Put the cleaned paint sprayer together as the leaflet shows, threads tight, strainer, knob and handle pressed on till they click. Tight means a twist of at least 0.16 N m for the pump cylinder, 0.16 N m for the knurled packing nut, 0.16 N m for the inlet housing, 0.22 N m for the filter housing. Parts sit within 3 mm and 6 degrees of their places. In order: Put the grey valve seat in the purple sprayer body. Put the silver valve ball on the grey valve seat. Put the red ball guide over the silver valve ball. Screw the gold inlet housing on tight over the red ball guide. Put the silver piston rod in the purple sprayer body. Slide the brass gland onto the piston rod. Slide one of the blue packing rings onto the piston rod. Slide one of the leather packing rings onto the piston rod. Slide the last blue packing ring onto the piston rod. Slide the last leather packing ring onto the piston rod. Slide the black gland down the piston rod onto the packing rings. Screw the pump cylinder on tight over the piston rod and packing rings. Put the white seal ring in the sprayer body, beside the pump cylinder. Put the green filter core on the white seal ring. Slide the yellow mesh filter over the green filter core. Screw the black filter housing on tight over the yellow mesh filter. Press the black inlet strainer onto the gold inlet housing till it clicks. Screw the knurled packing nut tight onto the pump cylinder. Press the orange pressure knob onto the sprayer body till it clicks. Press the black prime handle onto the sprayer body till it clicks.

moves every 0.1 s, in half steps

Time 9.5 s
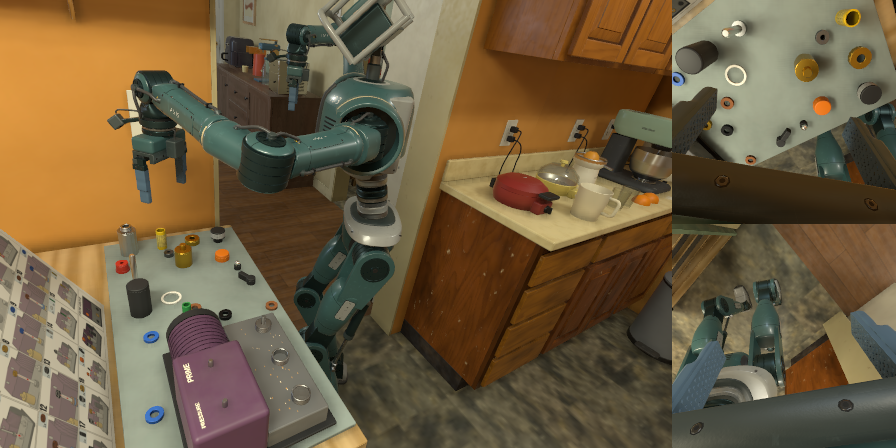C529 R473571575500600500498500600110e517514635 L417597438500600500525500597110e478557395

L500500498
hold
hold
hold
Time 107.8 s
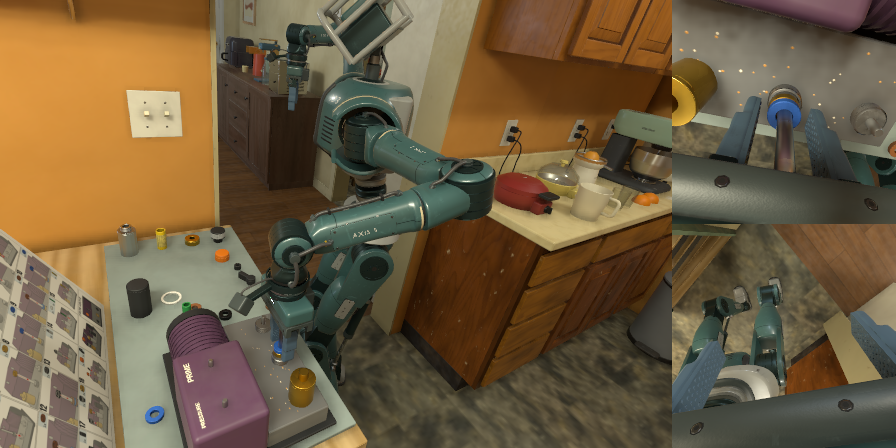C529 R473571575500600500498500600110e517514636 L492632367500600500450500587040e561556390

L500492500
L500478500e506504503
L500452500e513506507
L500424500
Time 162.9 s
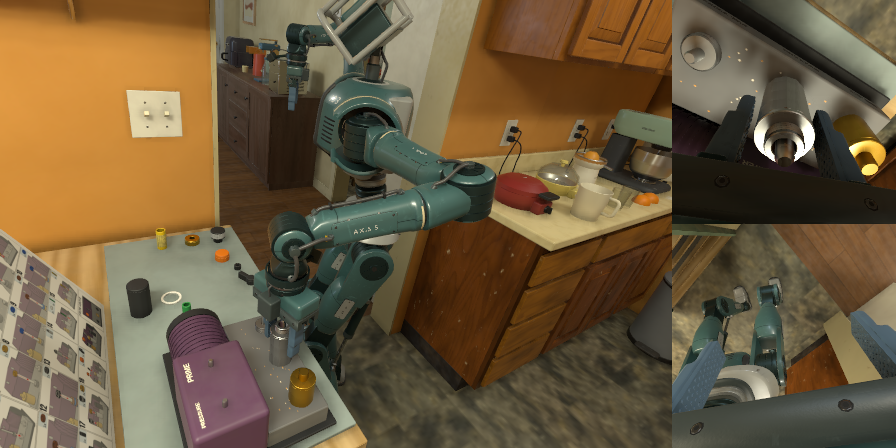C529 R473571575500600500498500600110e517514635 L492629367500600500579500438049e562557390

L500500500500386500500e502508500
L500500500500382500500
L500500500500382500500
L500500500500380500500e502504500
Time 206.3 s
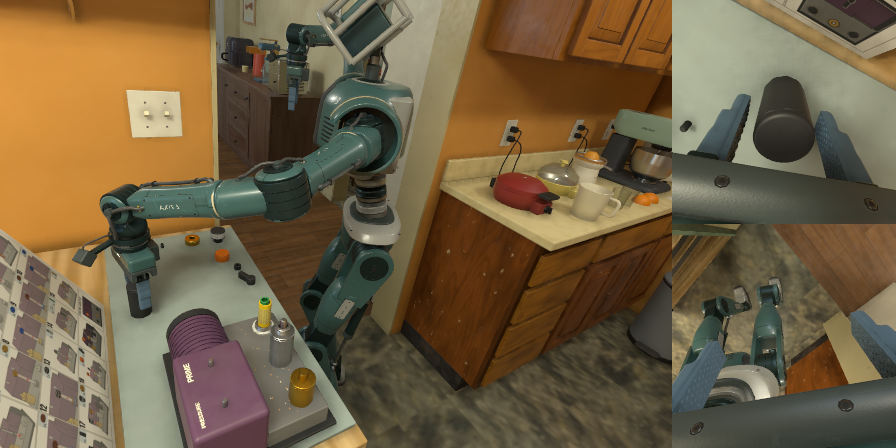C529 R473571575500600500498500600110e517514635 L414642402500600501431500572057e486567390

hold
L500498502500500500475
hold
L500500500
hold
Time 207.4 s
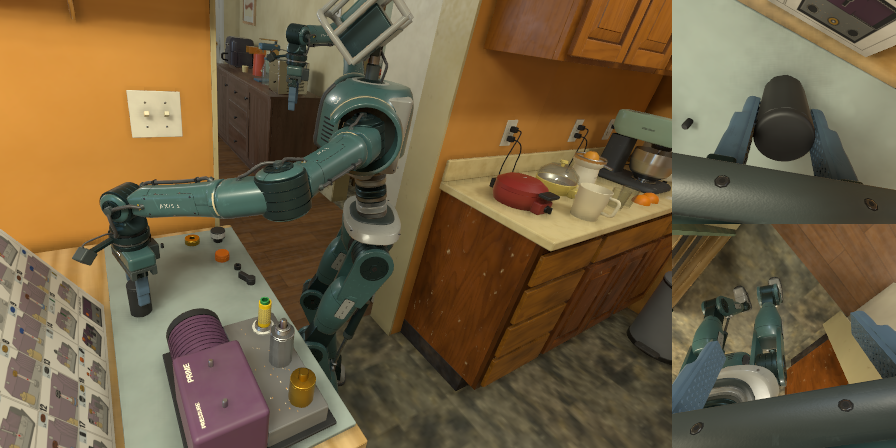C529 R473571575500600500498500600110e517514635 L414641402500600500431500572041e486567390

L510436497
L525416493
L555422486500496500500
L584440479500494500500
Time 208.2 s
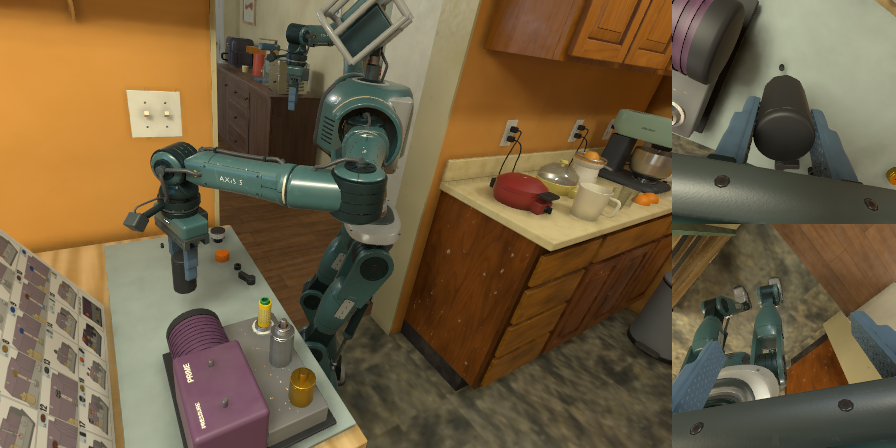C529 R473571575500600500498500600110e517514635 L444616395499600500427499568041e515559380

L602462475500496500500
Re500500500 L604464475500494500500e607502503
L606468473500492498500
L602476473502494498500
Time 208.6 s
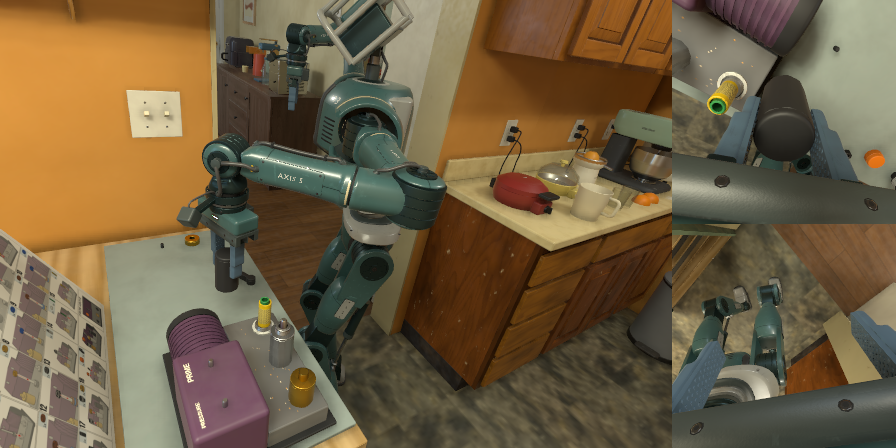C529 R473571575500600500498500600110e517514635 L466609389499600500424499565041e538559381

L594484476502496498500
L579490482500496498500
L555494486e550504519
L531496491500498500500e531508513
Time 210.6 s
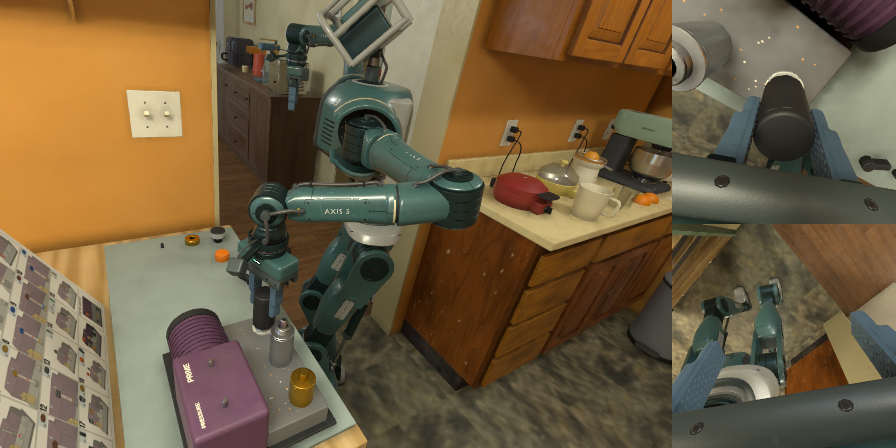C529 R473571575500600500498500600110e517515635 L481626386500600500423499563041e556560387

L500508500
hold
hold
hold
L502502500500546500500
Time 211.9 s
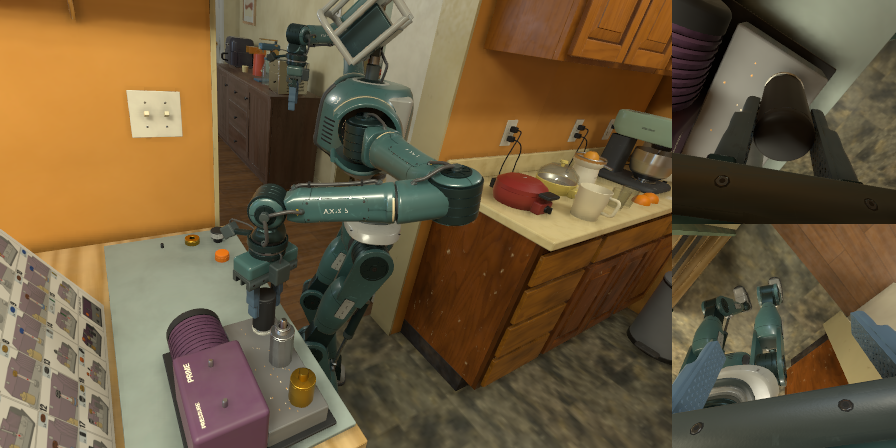C529 R473571575500600500498500600110e517514635 L481627386500600500574500568041e555558387

L500502502500616502500e504500502
L500502502500618500500
L500502502500618502500
L502502502500618502500e504498502
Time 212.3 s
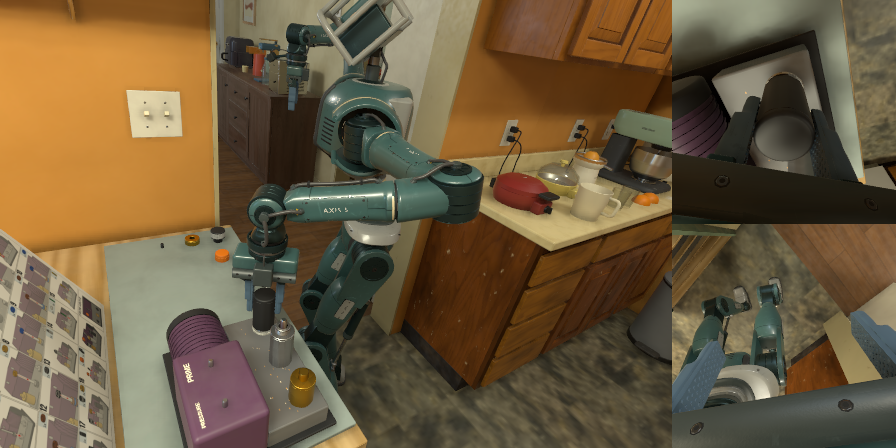C529 R473571575500600500498500600110e517514635 L481627386500600500599500489041e555557387

L502502502500616500500
L502502502500616500500e500502500
L502502502500612500500
L502502502500586500500
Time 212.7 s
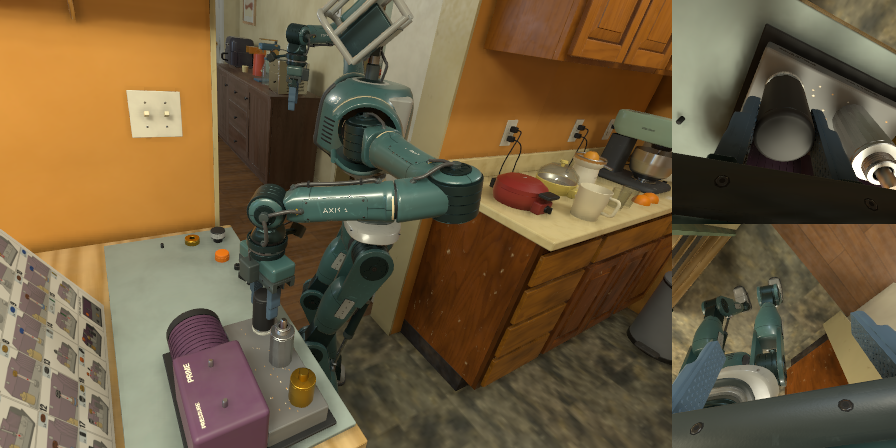C529 R473571575500600500498500600110e517514635 L481627386500600500560500420041e555557387

L502502502500554500514
L502502502500526500509
hold
hold
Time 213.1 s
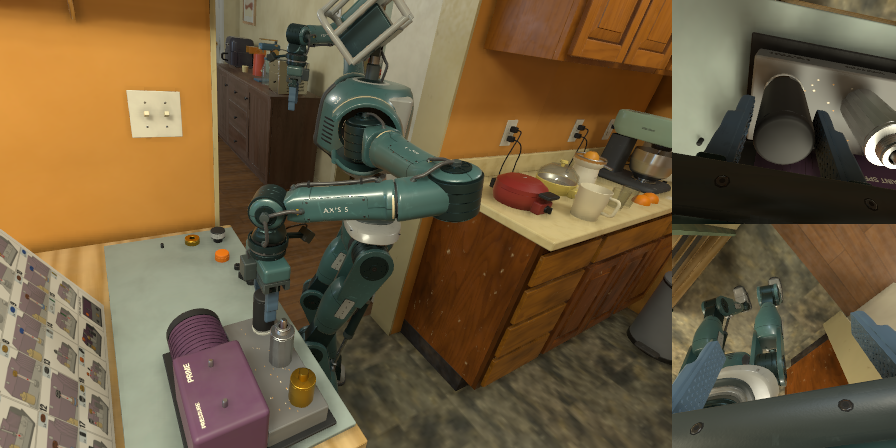C529 R473571575500600500498500600110e517514635 L481627386500600500546500411050e555556387

L500500500500492500500
L500500500500452500500e500508500
L500500500500408500500
L500500498500384500500
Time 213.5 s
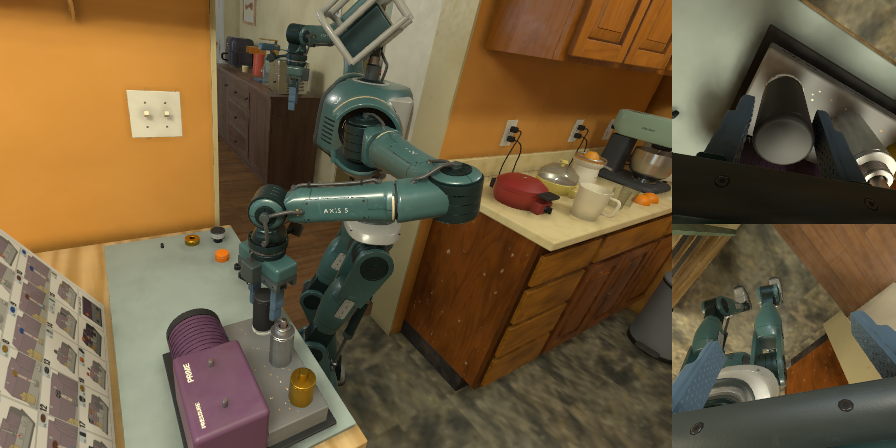C529 R473571575500600500498500600110e517514635 L481627386500600500579500439050e555557387

L500500498500382500500e502504500
L500500500500382500500
L500500500500382500500e500506500
L500500500500380500500
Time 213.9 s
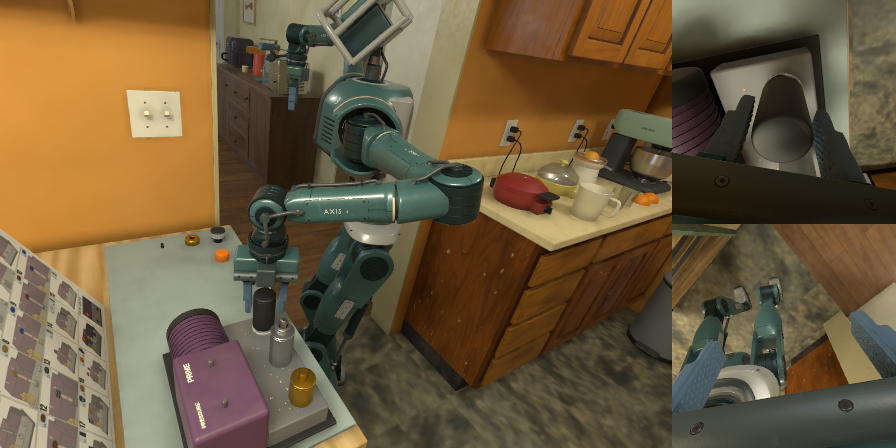C529 R473571575500600500498500600110e517514635 L481627386500600500598500521050e555557387

L500500500500382500500e502506500
L500500500500382500500
L500500500500382500500
L500500502500380500500e500506498
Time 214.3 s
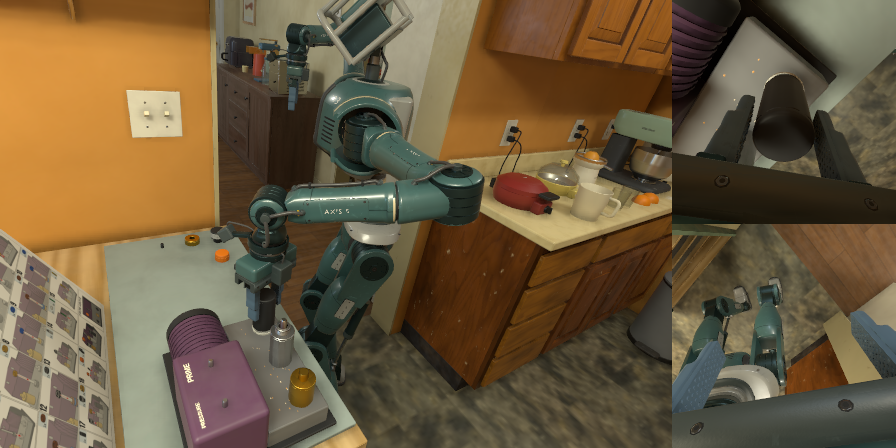C529 R473571575500600500498500600110e517514635 L481627386500600500557500582050e556558387

L500500502500380500500
L500500500500382500500
L500500500502382500500e500502498
L498500500502382500500
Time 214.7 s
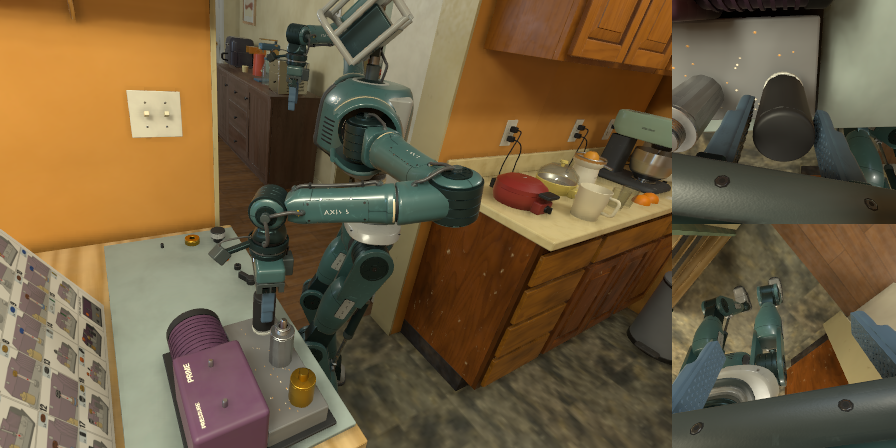C529 R473571575500600500498500600110e517514635 L481627386500600501464499593050e556558387

L500500500500380500500e502506498
L500500500500382500500
Re500498500 L500500500500382500500e502508502
L500500500500382500500
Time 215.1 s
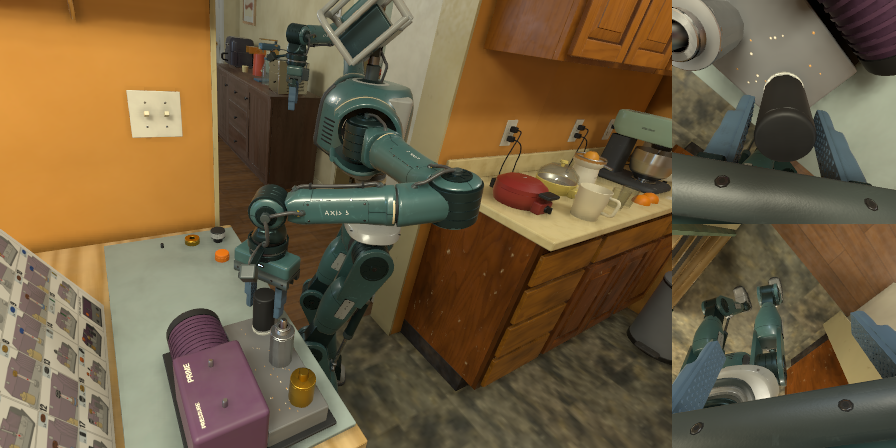C529 R473571575500600500498500600110e517514635 L481627386500600500406500533050e556560387

L500500500500380500500e498504500
L500500500500382500500
L500500500500382500500e502510502
L500500500500382500500
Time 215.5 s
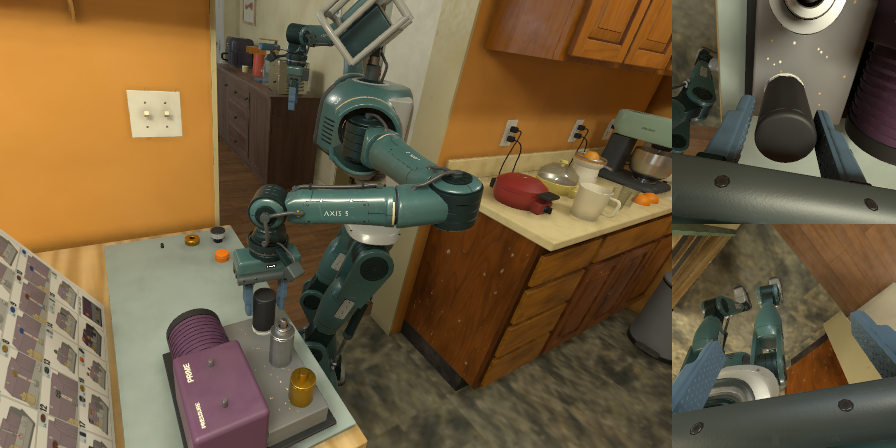C529 R473571575500600500498500600110e517514635 L481627386500600500414500449050e556560387

L500500500500386500500
L500500500500414500500e498502500
L500500500500446500482
L500500500500474500500
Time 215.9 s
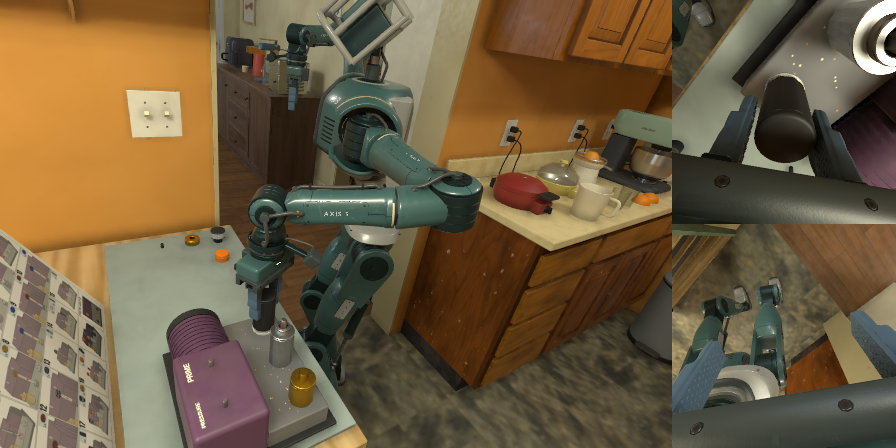C529 R473571575500600500498500600110e517514635 L481627386500600500453500412042e556561387

hold
hold
L500500502500508500500
L500500502500548500500
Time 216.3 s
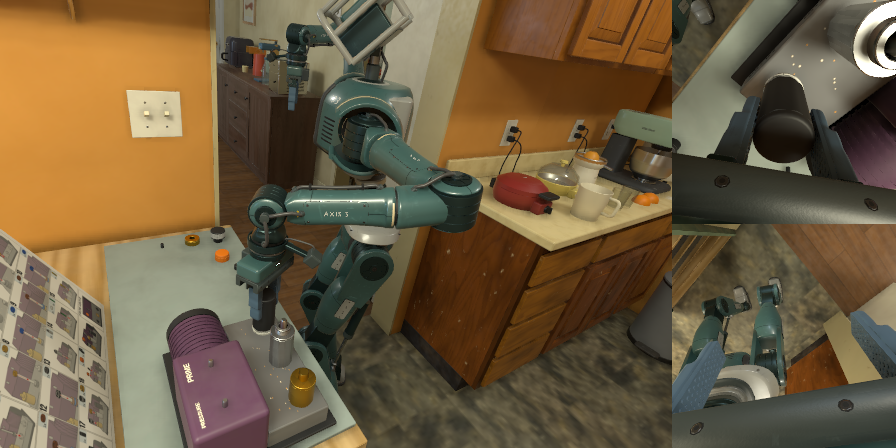C529 R473571575500600500498500600110e517514635 L481627386500600500450500413041e556561387

L500500502500592500500e500498500
L500500502500616500500
L502500502500620500500e504500502
L502500502500620500500
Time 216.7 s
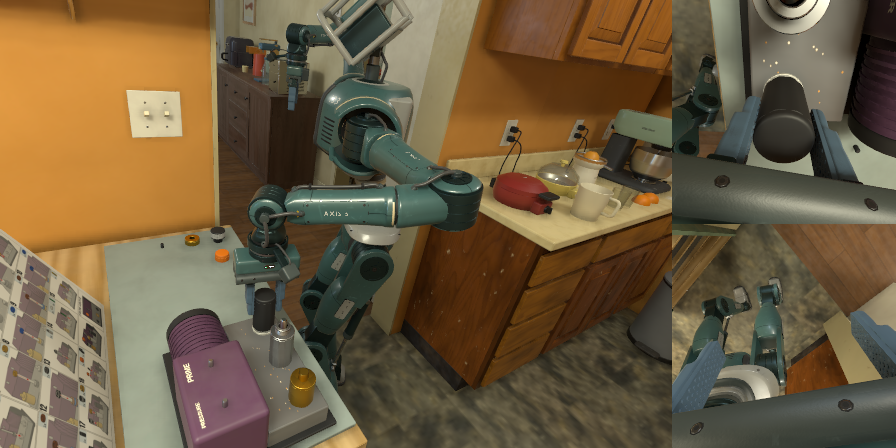C529 R473571575500600500498500600110e517514635 L481627386500600500403500477041e556560387

L502500502500620500500e498496500
L502500502500620500500
L502500502500620500500e498498500
L502500502500620500500
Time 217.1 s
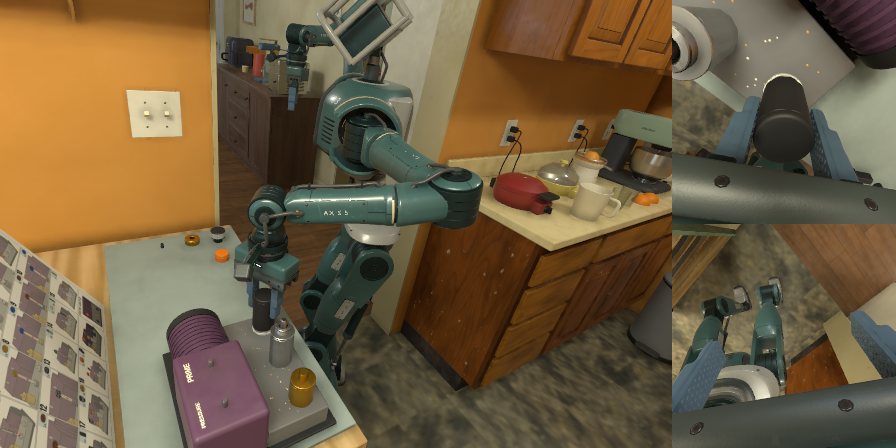C529 R473571575500600500498500600110e517514635 L481627386500600500420500559041e556559387

L502500502500620500500e502498498
L502500502500620500500
L502500502500620500500e502500498
L502500502500620500500
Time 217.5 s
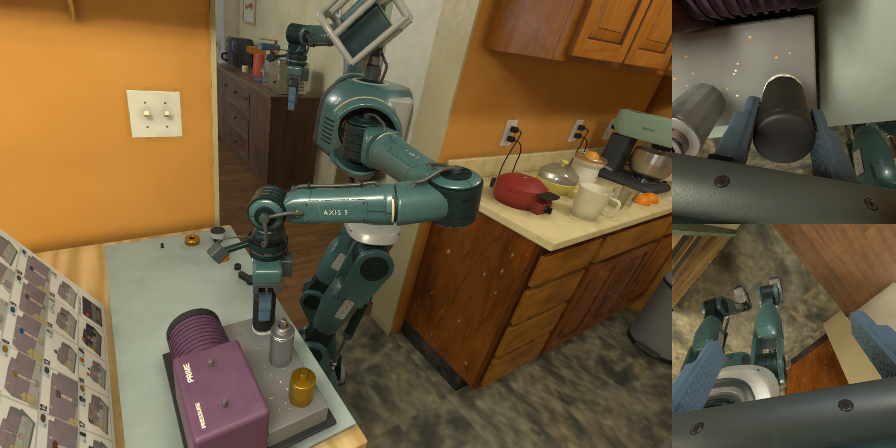C529 R473571575500600500498500600110e517514635 L481627386500600500482500598041e555559387

L502500502500620500500e502500500
L502500500500620500500
L502500500500620500500
L502500500500620500500e502498500
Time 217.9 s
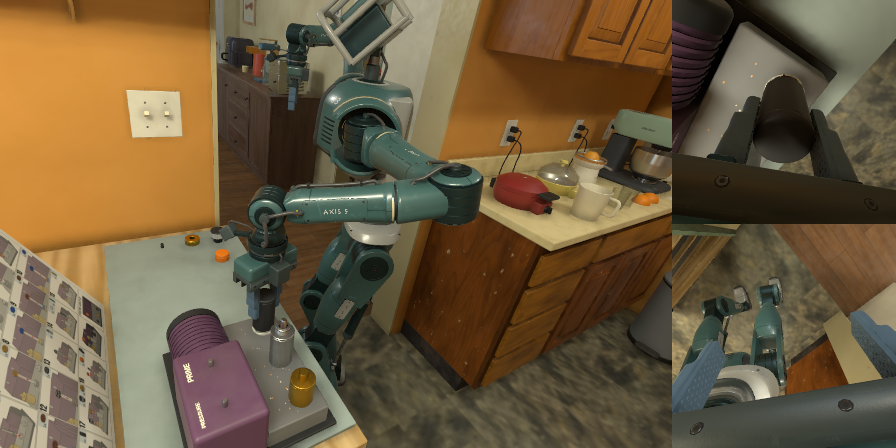C529 R473571575500600500498500600110e517514635 L481628386500600500572500570041e555558387

L502500500500620500500
L502500500500620500500e500500500
L502500500500618500500
L502500500500618500500e500502500
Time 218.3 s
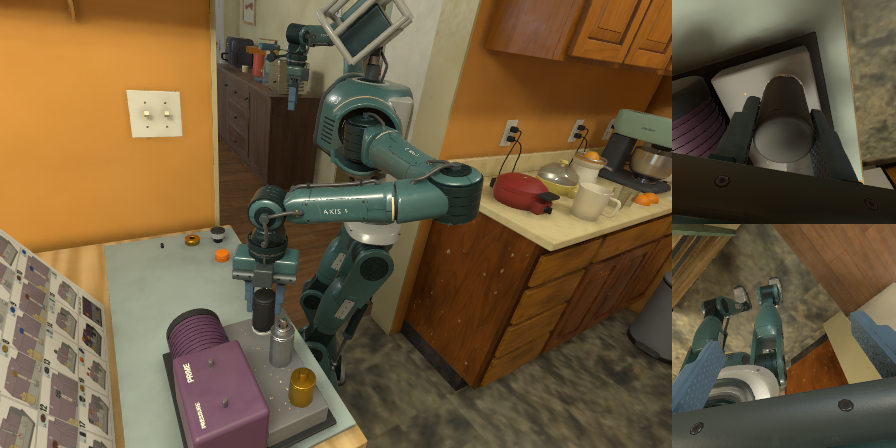C529 R473571575500600500498500600110e517514635 L481628386500600500600500490041e555557387

L502500500500618500500
L502500500500618500500
L502500500500614500500e500496500
L500500500500586500500
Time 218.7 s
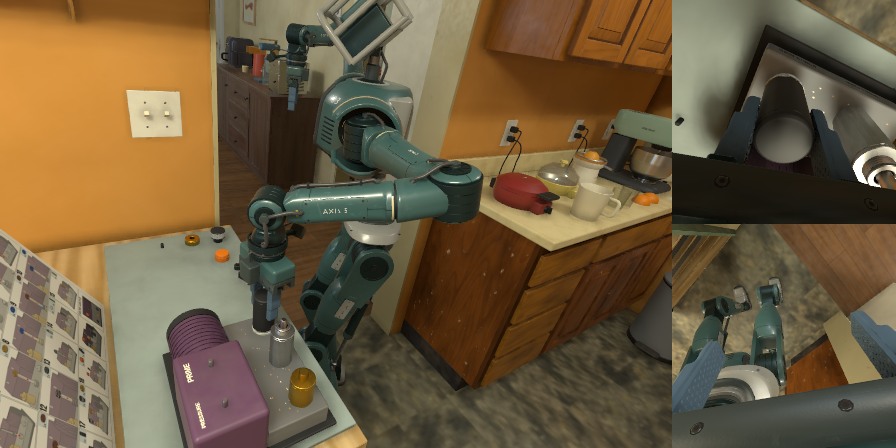C529 R473571575500600500498500600110e517514635 L481628386500600500560500420041e555557387

L500498500500554500500
L500498500500526500500
hold
hold
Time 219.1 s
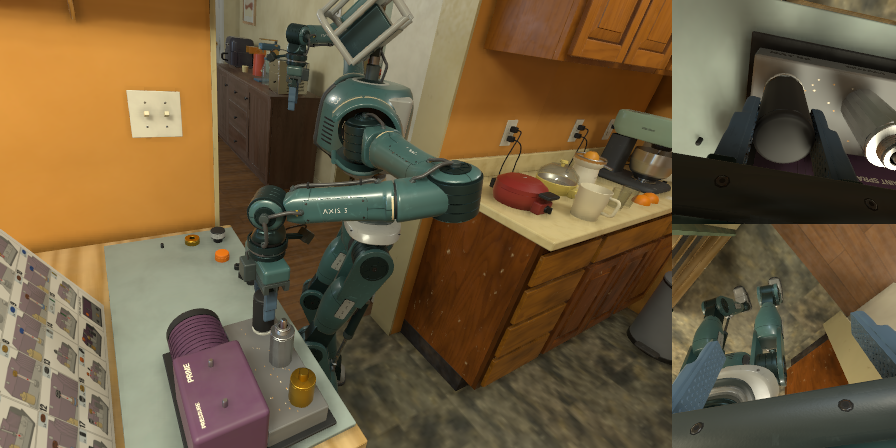C529 R473571575500600500498500600110e517514635 L481628386500600500546500411041e555556387

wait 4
L502496500
hold
hold
hold
L500496500500500500514
L500496500500500500509
hold
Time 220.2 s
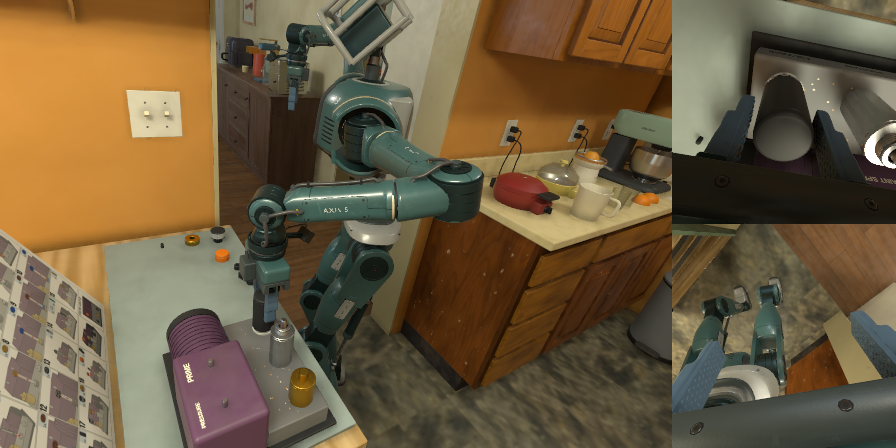C529 R473571575500600500498500600110e517514635 L481627386500600500546500411050e555556387

hold
L500502500500474500500
L500502500500428500500e502506500
L500500502500396500500
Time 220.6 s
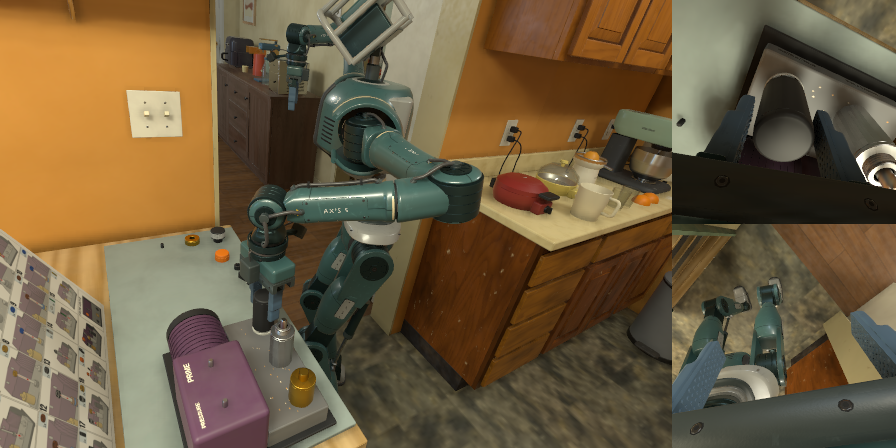C529 R473571575500600500498500600110e517514635 L481627386500600500565500424050e555557387

L500500500500384500500
L500500500500382500500e500504500
L500500500500382500500
L502500500500382500500e500506500
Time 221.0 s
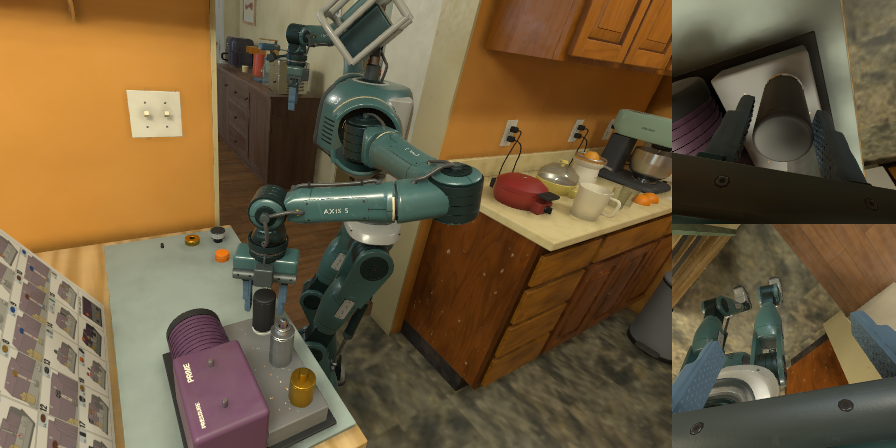C529 R473571575500600500498500600110e517514635 L481627386500600500600500499050e555557387

L500500500500380500500
L500500500500380500500e502506500
L500500500500382500500
L500500500500382500500
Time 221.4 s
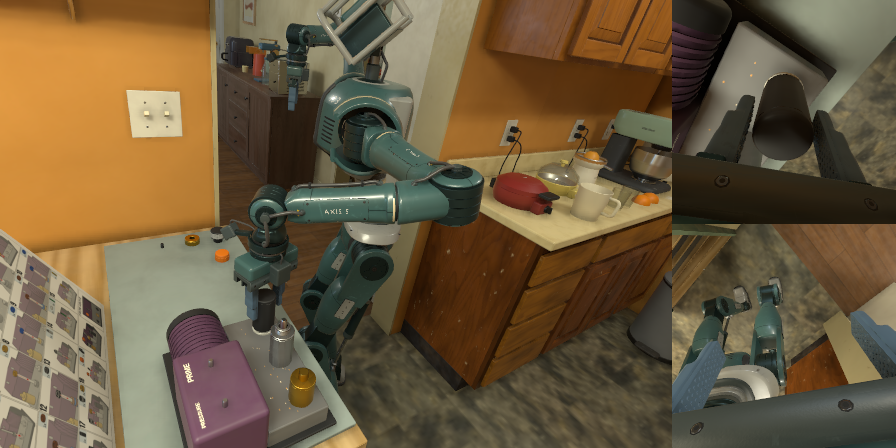C529 R473571575500600500498500600110e517514635 L481627386500600500557500583050e556558387

L500500500502382500500e500506498
L500500500502382500500
L500500500500382500500
L500500500500382500500e500502498
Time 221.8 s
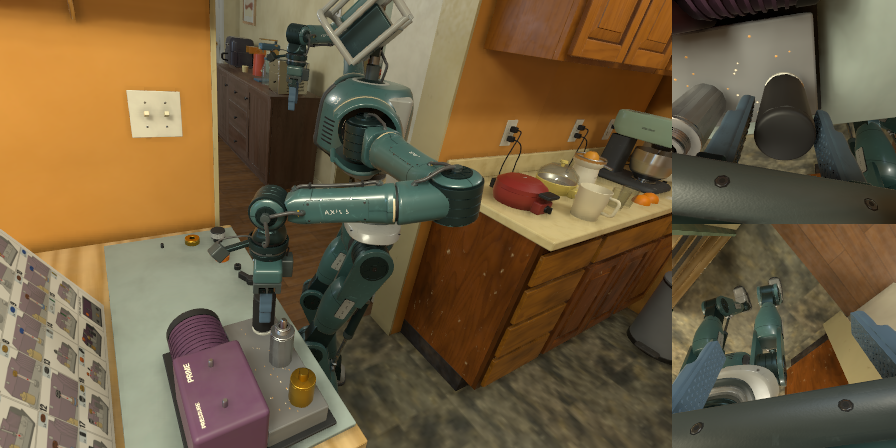C529 R473571575500600500498500600110e517514635 L481627386500600500474500597050e556558387

L500500500500382500500
L500500500500380500500e502508500
L500500500500380500500
Re500500500 L500500500500382500500e502508500
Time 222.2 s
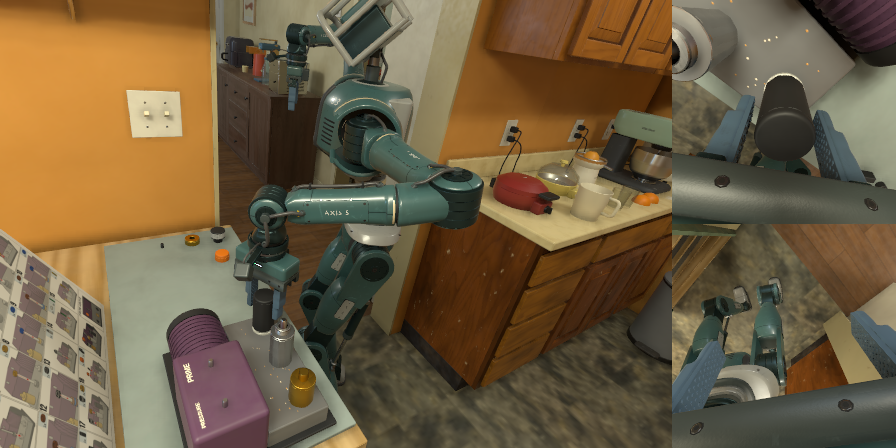C529 R473571575500600500498500600110e517514635 L481627386500600500410500543050e556559387

L500500500500382500500
L500500500502380500500e502506502
L500500500502382500500
L500500500500382500500e504506502
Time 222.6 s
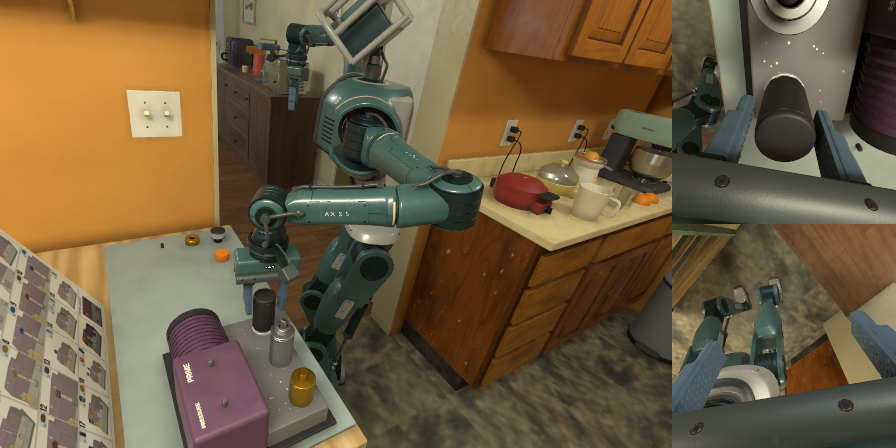C529 R473571575500600500498500600110e517514635 L481627386500600501409500459050e556560387

L500500502500382500500
L500500500500398500500
L500500500500430500500
L500500500500462500482e498506500
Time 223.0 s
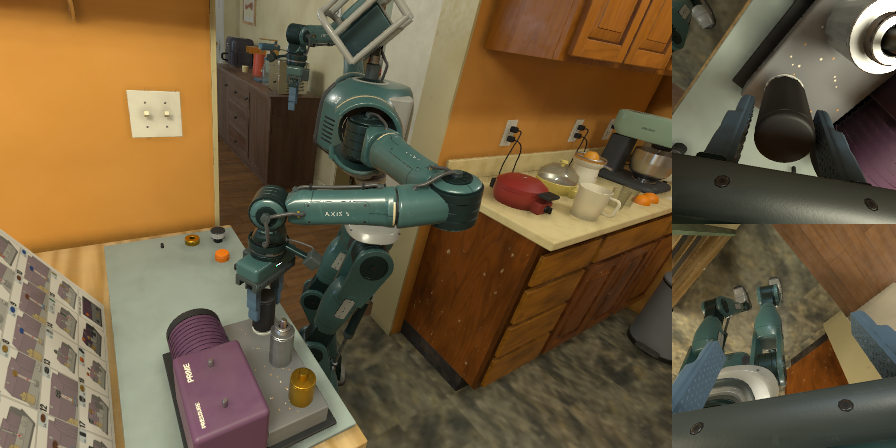C529 R473571575500600500498500600110e517514635 L481627386500600500451500413049e556560387

L500500500500484500500
hold
hold
L500500502500528500500
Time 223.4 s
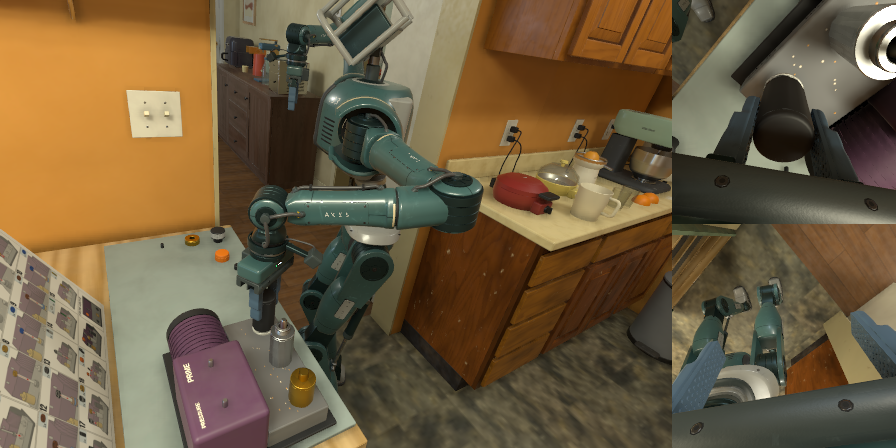C529 R473571575500600500498500600110e517514635 L481627386499600500453500412042e556561387

L500500502500572500500
L500500502500606500500e500498500
L500500502500618500500
L502500502500620500500e498498500
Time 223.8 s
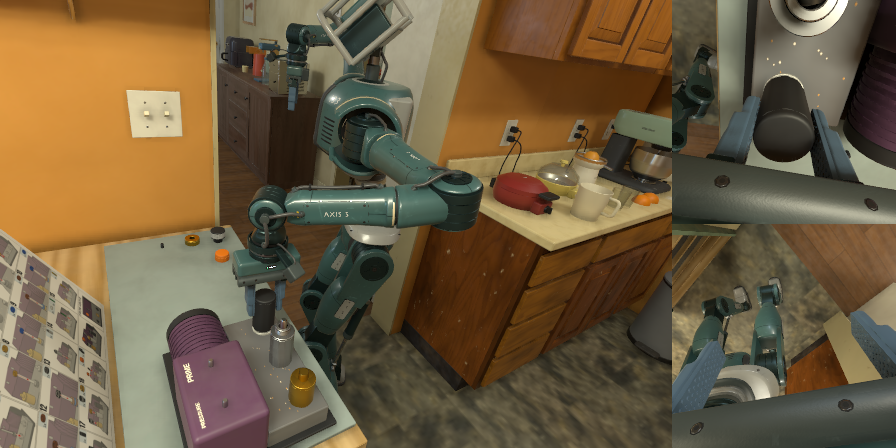C529 R473571575500600500498500600110e517514635 L481627386500600501406500467042e556560387

L502500502500620500500
L502500502500620500500e498498500
L502500502500620500500
L502500502500620500500e500498500
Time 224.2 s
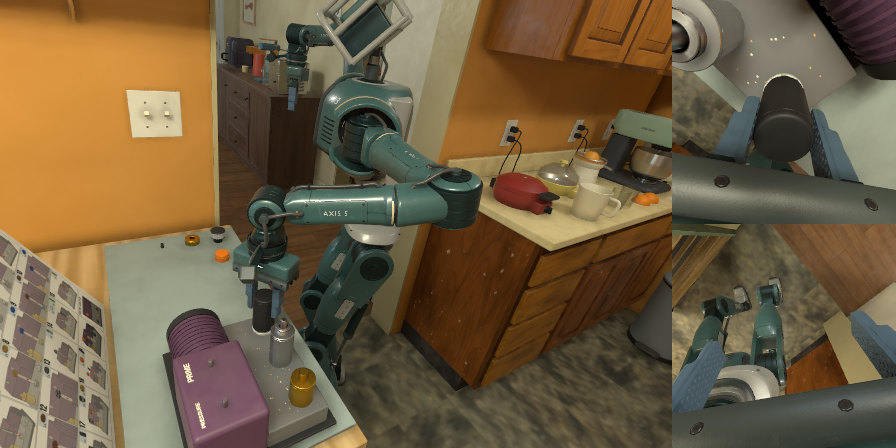C529 R473571575500600500498500600110e517514635 L481628386500600500414500550042e555559387

L502500502500620500500
L502500502500620502500e502498500
L502500502500620502500
L502500502500620502500e504500500
